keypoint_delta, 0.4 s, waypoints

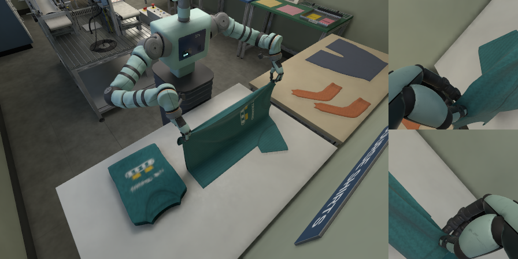R -44 667 494, -8 99 9, 62 12 -77, 1, tips 15 35 103, 19 49 105, 4 48 104. L 450 667 893, -7 99 9, -62 -11 77, 0, tips 16 -36 103, 20 -49 105, 3 -47 104. Base. Camera 928, 0 78 62, 100 0 0

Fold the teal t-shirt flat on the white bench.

R525466468494497508488498515t502526486i498480491m500492496 L526466467490495513489498514t501474486i496519491m501510495
